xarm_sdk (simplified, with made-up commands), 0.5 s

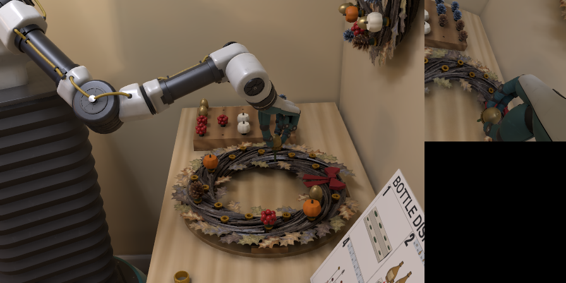R 501 -527 149, 1 0 -100, 94 34 1, 19, tips 15 29 124, 25 63 125, 6 63 125, -10 43 56, -22 42 51. Base. Camera -50 -1434 721, 35 81 -47, 90 -42 -6
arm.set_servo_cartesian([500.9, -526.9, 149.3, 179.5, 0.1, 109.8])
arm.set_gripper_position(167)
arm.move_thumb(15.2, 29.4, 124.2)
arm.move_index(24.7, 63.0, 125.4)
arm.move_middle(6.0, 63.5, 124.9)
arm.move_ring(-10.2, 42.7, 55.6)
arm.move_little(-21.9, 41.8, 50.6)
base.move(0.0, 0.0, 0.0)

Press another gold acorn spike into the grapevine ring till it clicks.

arm.set_servo_cartesian([509.9, -526.8, 144.3, 180.0, -0.2, 109.8])
arm.set_gripper_position(32)
arm.move_thumb(17.5, 53.2, 116.0)
arm.move_index(22.1, 49.7, 120.6)
arm.move_middle(5.6, 52.5, 120.4)
arm.move_ring(-10.3, 42.9, 55.3)
arm.move_little(-21.5, 41.8, 50.6)
base.move(76.4, -3.1, 7.2)
